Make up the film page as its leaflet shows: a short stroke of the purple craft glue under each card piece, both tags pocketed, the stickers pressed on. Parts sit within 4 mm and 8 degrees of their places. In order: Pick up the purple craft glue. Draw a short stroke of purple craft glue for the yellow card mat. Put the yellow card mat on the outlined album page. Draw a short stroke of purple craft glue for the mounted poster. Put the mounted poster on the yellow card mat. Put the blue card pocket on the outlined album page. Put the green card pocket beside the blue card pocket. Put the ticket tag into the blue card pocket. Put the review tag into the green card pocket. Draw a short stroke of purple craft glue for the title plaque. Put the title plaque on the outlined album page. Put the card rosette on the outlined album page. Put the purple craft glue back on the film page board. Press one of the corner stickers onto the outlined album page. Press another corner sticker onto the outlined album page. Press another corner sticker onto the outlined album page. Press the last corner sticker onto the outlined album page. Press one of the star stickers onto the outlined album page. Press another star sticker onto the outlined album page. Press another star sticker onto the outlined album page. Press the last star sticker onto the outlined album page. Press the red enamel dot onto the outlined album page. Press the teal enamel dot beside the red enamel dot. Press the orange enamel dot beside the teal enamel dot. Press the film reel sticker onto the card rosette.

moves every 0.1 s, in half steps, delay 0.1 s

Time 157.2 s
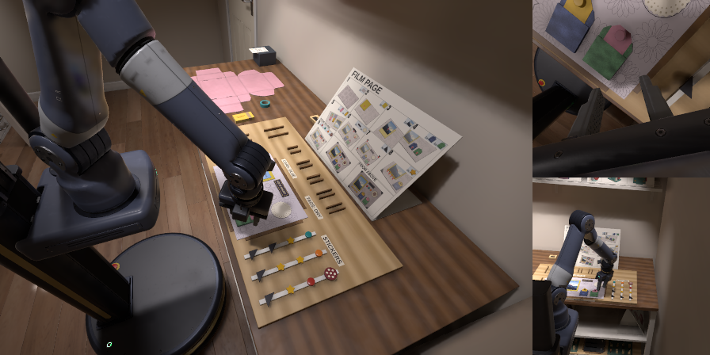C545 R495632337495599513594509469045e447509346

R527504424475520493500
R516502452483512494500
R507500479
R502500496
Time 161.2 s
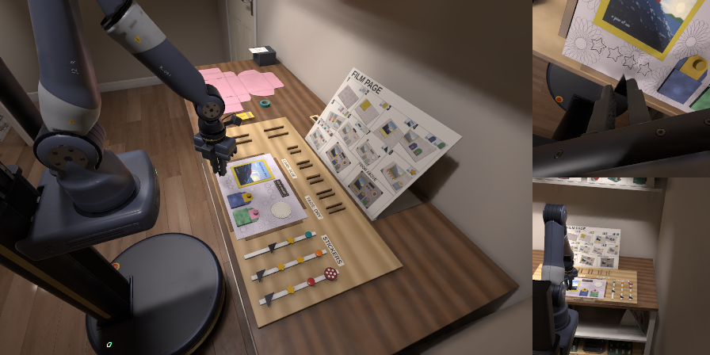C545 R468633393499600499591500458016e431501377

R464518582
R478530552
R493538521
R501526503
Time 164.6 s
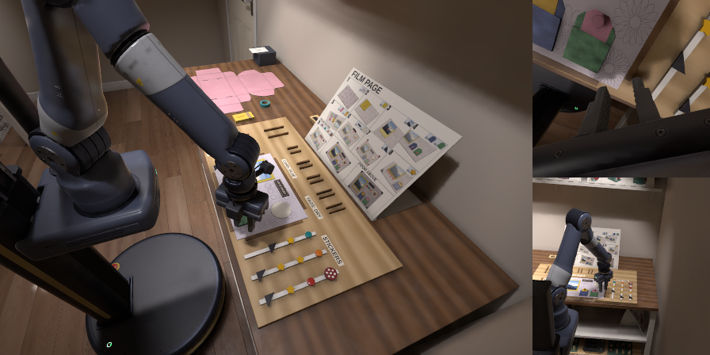C545 R495633333499600501591501458029e446508348

R547498394
R538498414
R527498438
R513498468
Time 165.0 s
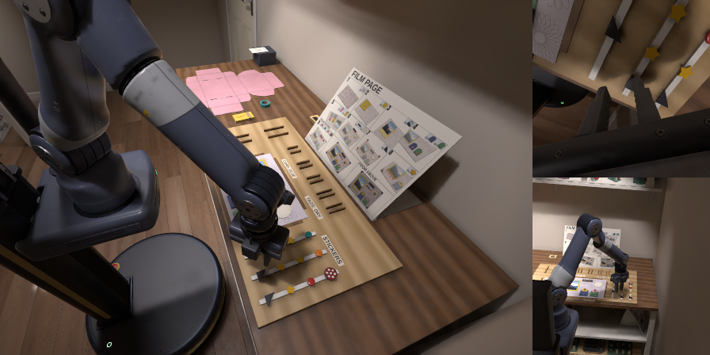C545 R503633314499600501591501458029e450513339

R502500490
hold
hold
hold
hold
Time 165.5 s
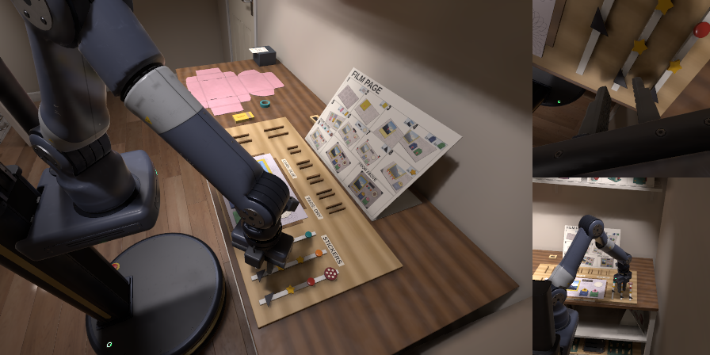C545 R504633313499600500591501458029e451514338

R499498502
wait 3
R496516498
R491532496
R488538497
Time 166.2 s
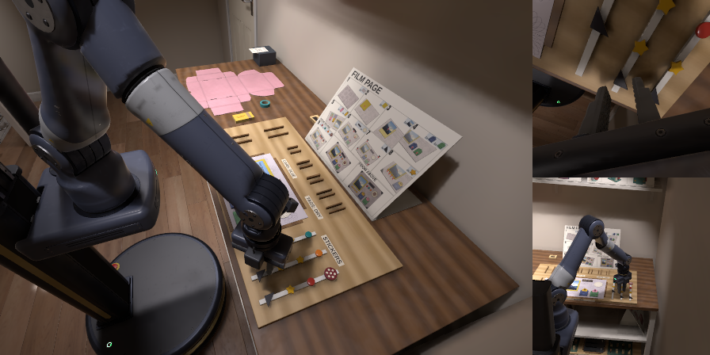C545 R503636312499600500591501458029e452515337

R492534498
R496526500
R497520501
hold
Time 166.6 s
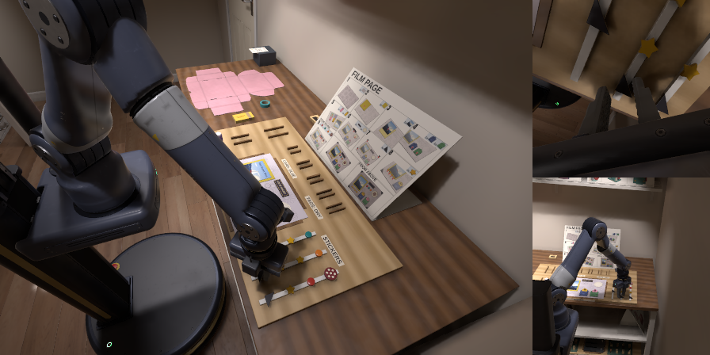C545 R502643312499600500591501458029e455518335

R500502500
hold
hold
R498498499500500500483
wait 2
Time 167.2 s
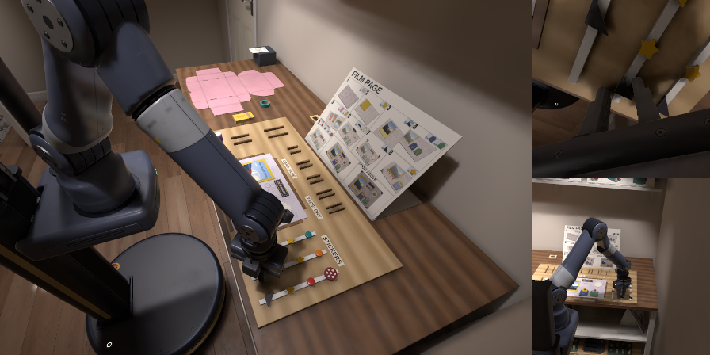C545 R502643312499600500591501458021e455518335

hold
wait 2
R501472503500496500500
R504448506500488500500
R514450522500458500500
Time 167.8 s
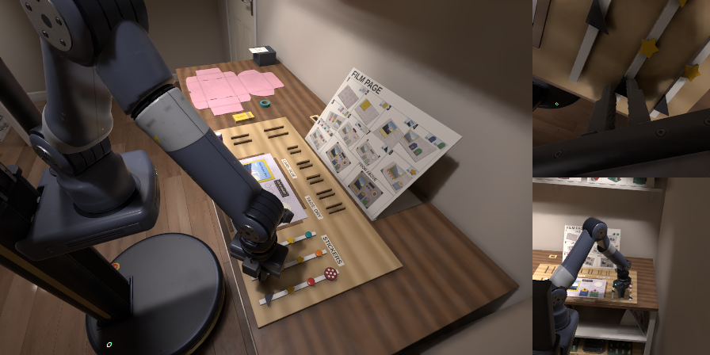C545 R502639312499600500592501460016e452515337

R525466536500426500500
R529484542500412500500
R531494543500410500500
R531500543502412501500
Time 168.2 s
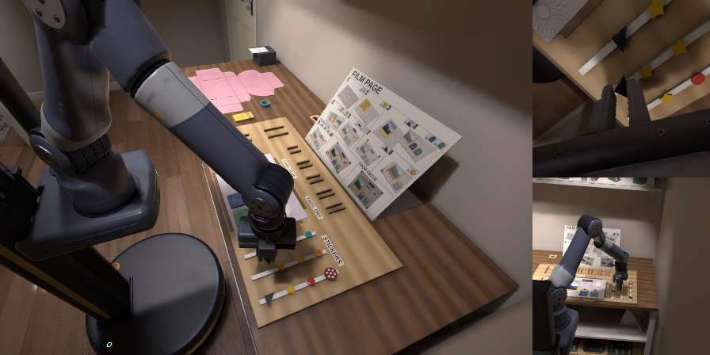C545 R508633320499600500599501514016e453514342

R531500543502410501500
R531500543501408498500
R531500543501410498500
R531500543500412500500
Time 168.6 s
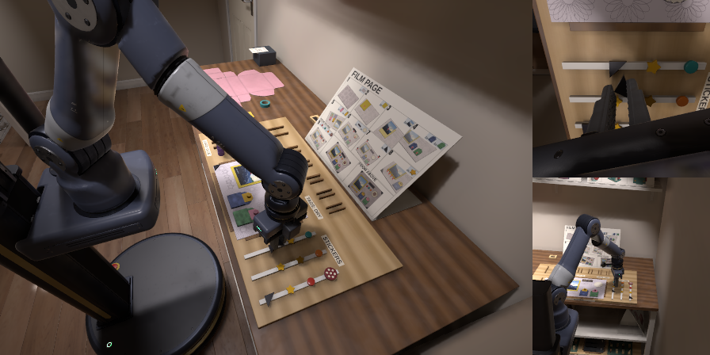C545 R515633329499600500568500573016e457516347

R531500543500410500500
R531500543500408500500
R529498542500410500500
R529498542501410498500
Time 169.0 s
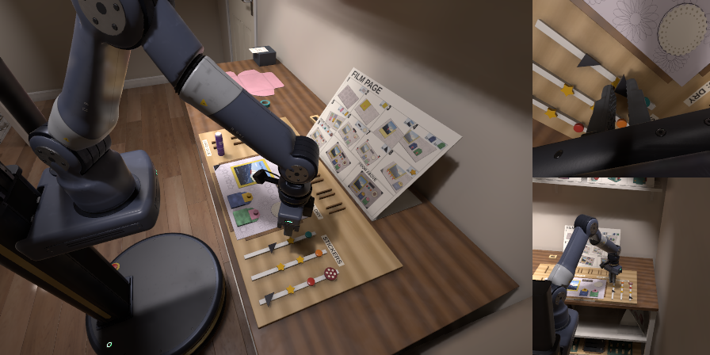C545 R522633339499600500506500600016e461519351

R531500543501410498500
R531500543500410500500
R531500543500410500500
R529506542500410500500
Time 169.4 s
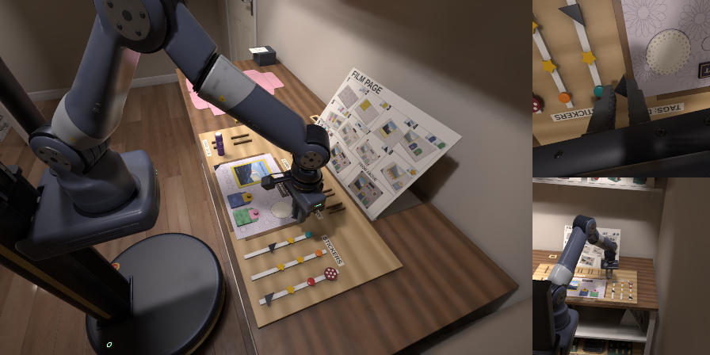C545 R529633348499600500442499581016e464522356

R528514540500416500500
R519530526500444500500
R506540511501476498500
R500528500501492498500
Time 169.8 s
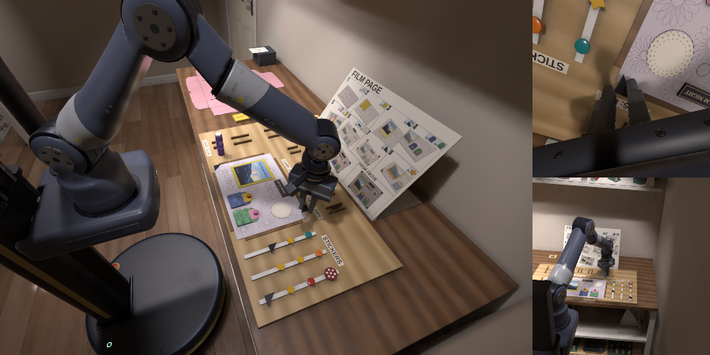C545 R534638355499600500410499543016e469527359

R498508499
hold
hold
hold
hold
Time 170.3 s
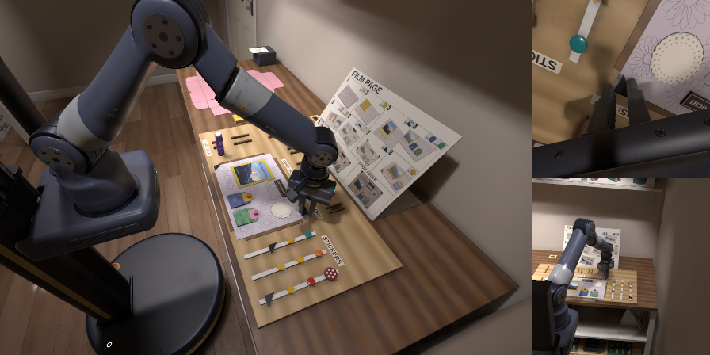C545 R534641355499600500409499541016e470527359

R499498497
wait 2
R498498499
hold
R498500499
R498508499
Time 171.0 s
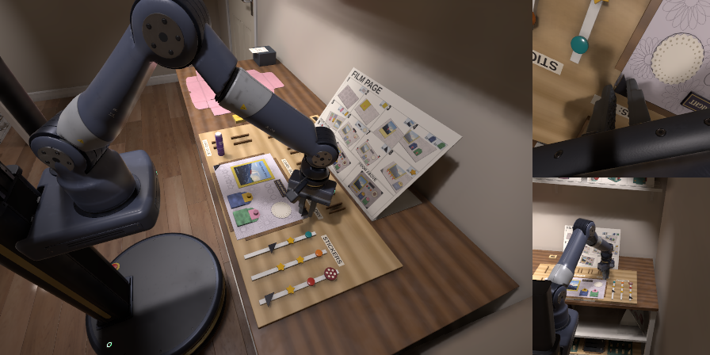C545 R534641355499600500409499541016e470528359

R498516499
R497516501
R497512501
R498506499
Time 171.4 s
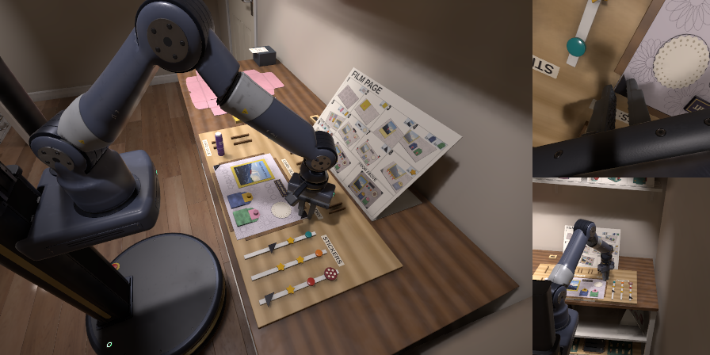C545 R534644355499600500409499541016e471529359

hold
R498504499
hold
R498504499500500500513
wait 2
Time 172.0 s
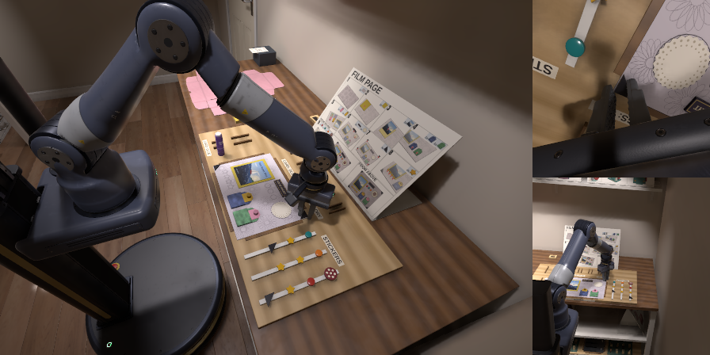C545 R534644355499600500409499541025e471529359

hold
hold
R498496499
R496490498
R495468496
